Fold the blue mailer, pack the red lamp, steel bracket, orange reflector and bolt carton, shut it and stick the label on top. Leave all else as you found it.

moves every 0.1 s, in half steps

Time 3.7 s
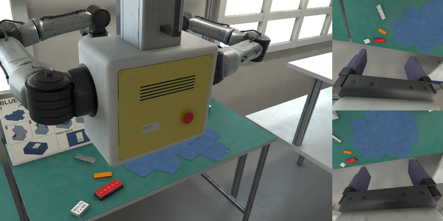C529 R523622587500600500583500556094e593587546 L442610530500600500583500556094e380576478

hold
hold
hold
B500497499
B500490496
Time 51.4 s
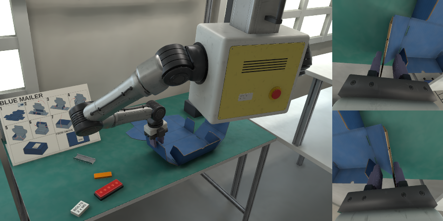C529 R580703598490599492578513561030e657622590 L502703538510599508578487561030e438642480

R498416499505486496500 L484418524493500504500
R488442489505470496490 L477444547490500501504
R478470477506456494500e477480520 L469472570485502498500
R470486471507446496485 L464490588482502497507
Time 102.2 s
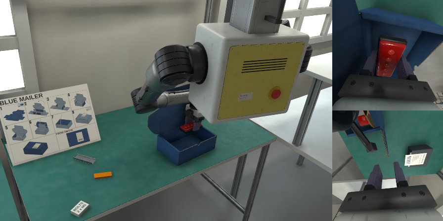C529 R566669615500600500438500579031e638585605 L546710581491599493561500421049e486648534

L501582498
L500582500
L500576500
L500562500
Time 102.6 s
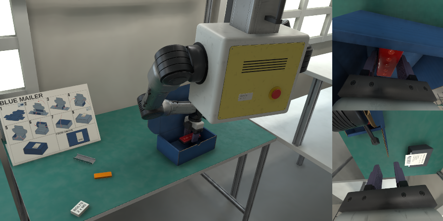C529 R566669615500600500438500579031e638585605 L546727580491599493561500421049e493653531

L500542500
L498524501502498499510
L498508501502498499509
L500502500500500500500
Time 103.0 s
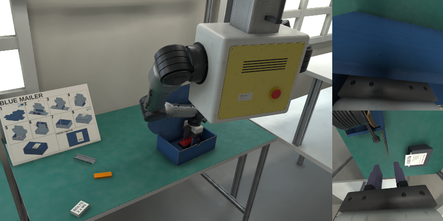C529 R566669615500600500438500579031e638585605 L546731580492599494562500422049e496654530

hold
hold
hold
hold
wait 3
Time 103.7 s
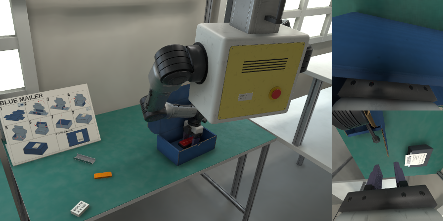C529 R566669615500600500438500579031e638585605 L546731580492599494562500421058e496654530

L500454500e474484510
L500410500
L491394499
L484406488500498500500
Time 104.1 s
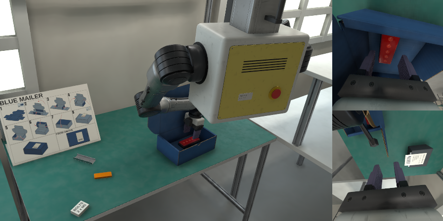C529 R566669615500600500438500579031e638585605 L546716580492599494562501421058e489650532

L470428471498494501500
L452448458498492501500
L435470445498490501500
L423486434500488500503
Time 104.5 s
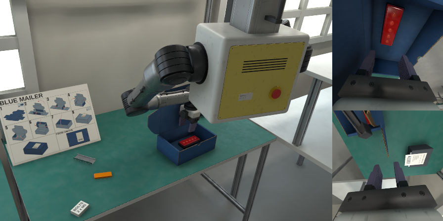C529 R566669615500600500438500579031e638585605 L537704572492599493566500425058e475649527

L417496427500488500500
L416496425498488501504e414492432
L417496427498486501500e418484431
L417496427498486501505
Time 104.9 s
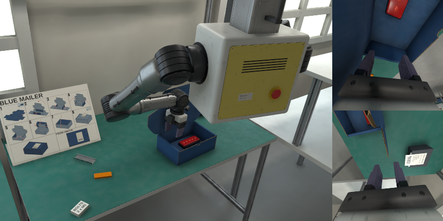C529 R566669615500600500438500579031e638585605 L519703557493599493573500431062e457648513

L418496429498484501500
L419496433500480500500
L424498442500472500500
L424498450500462500500
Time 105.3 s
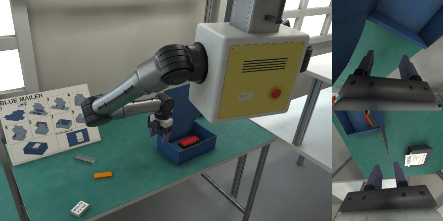C529 R566669615500600500438500579031e638585605 L502702542494599492582500443063e442643495

L429500461500450500500
L432500471498440501500
L435500478498432501500
L434502483500428500500
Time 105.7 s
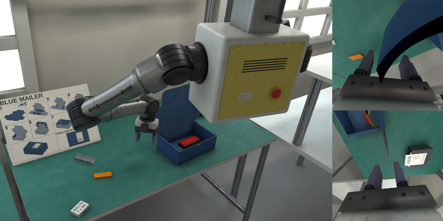C529 R566669615500600500438500579031e638585605 L488702535498599489598500483063e435638481

L428506484500430500500
L423512488500434500500e476468455
L417518494500438500500
L410524498500442500500
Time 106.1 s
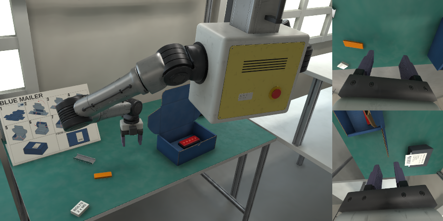C529 R566669615500600500438500579031e638585605 L471705533503599490595500532063e430632471

L404532500500446500500
L400536501501448502500
L399536504501450502500
L399536504502450499500
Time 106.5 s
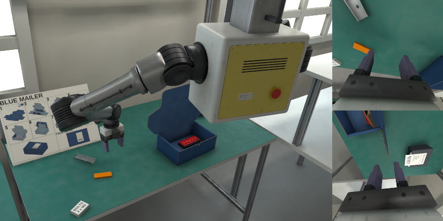C529 R566669615500600500438500579031e638585605 L450712533507599492575500566063e429629466

L397536504502450499500
L397536504501450502500
L397536506501450502500
L406534506500454500500
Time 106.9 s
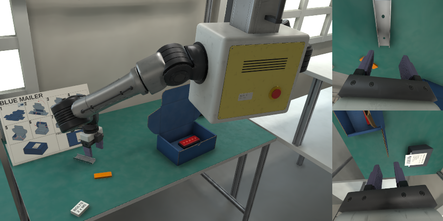C529 R566669615500600500438500579031e638585605 L428720534509599495545500589063e430631467

L440522504500472500500
L480508502501490502500
hold
hold
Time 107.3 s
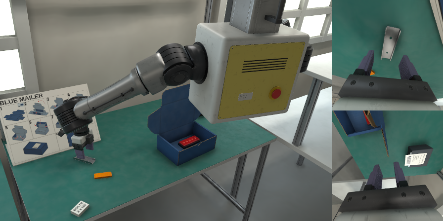C529 R566669615500600500438500579031e638585605 L420723534510599497533500594063e431632469

L494520502500500500495
L489538505
L494544506500502500493
L497536503
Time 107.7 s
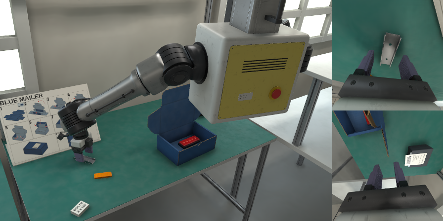C529 R566669615500600500438500579031e638585605 L419729535510599496534500594060e433636472

L500520500500500500493
L500506500500500500494
hold
L500500500500500500493
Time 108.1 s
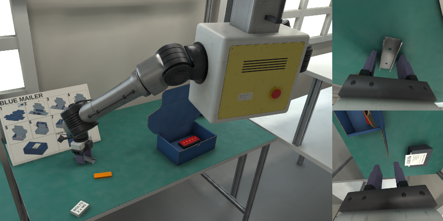C529 R566669615500600500438500579031e638585605 L419732535510599496534500594050e435638474

hold
L500500500500500500493
hold
L500500500500500500493
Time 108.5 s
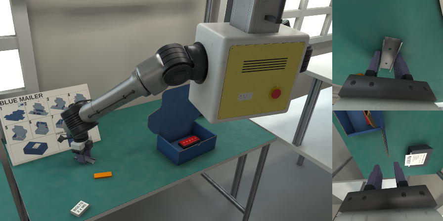C529 R566669615500600500438500579031e638585605 L419732535510599496534500594036e435638474

hold
L500500500500500500493
hold
hold
hold
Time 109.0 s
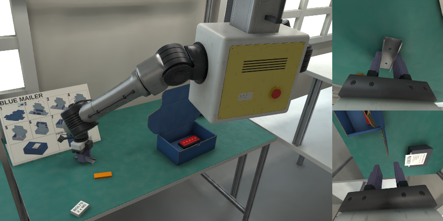C529 R566669615500600500438500579031e638585605 L419732535510599496534500594031e435638474

L504474499500502500500e484480490
L513450500500506500500
L537442497500518500500
L568452496500532500500
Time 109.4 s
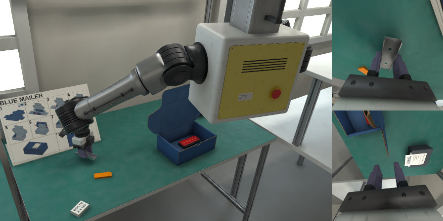C529 R566669615500600500438500579031e638585605 L422724535509599496540500592031e431633470

L591460495500542500500
L597462495500546500500
L599462495499548498500
L599462495499548498500
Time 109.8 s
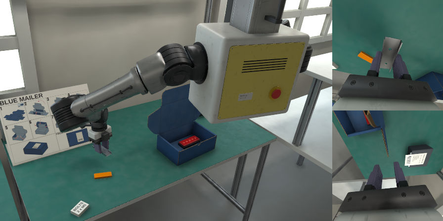C529 R566669615500600500438500579031e638585605 L442715534507600493567500574031e429629466

L599464495498548501500
L597464495500548500500
L596464498499548498500e503506522
L592466499499548498500
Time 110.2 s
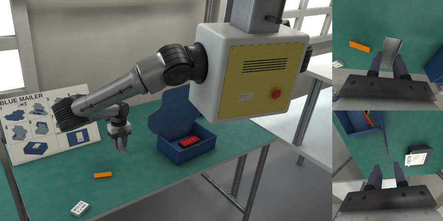C529 R566669615500600500438500579031e638585605 L463707533505599491589500546031e429630469

L587472503500550500500
L581480505500554500500
L571488507498556501500
L562492512498558501500
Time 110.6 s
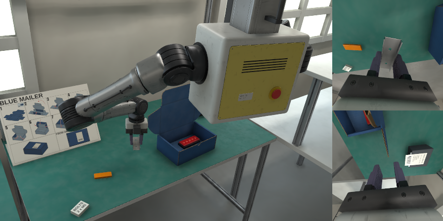C529 R566669615500600500438500579031e638585605 L480703534500599490600501508031e432635476

L557496514499560498500
L555498517499562498500
L555500517500560500500
L558500520500556500500
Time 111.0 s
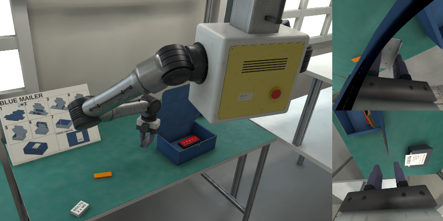C529 R566669615500600500438500579031e638585605 L492702537496599490593500464031e437640486

L566500524500550500500
L574500530500542500500
L582502536500534500500e549524573
L587502538500528500500
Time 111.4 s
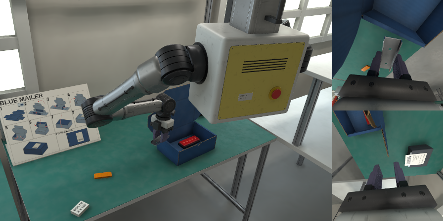C529 R566669615500600500438500579031e638585605 L508703543493599492577500436031e446645499

L593500543500522500500
L597500544500520500500
L599502543502520499500
L589500540502518499500
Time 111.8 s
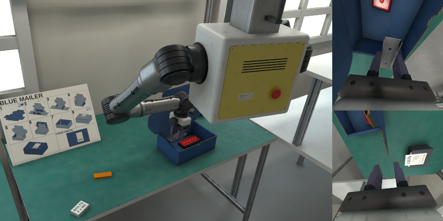C529 R566669615500600500438500579031e638585605 L528703553492599493565500424031e461650515

L556500525500512500500
L519500509
L498500501
hold
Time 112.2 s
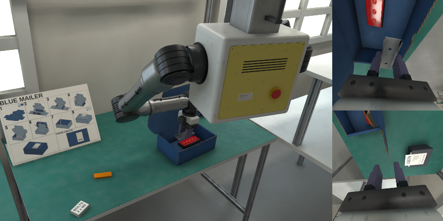C529 R566669615500600500438500579031e638585605 L535703556491599494561500421031e468651519

hold
hold
L499530498
L501562498500498500500
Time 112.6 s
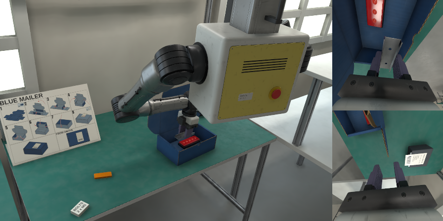C529 R566669615500600500438500579031e638585605 L535705556491599494561500421031e468652519

L503582497
L502582499
L498578501
L498570499
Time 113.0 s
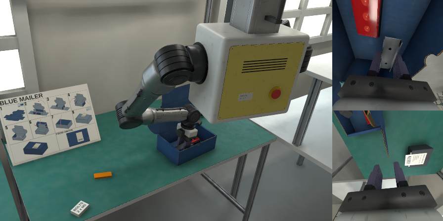C529 R566669615500600500438500579031e638585605 L535723556491599493562500422031e473657516

L500552500
L502534499501500498510e511504501
L500516500500500500509
L498504501500500500500
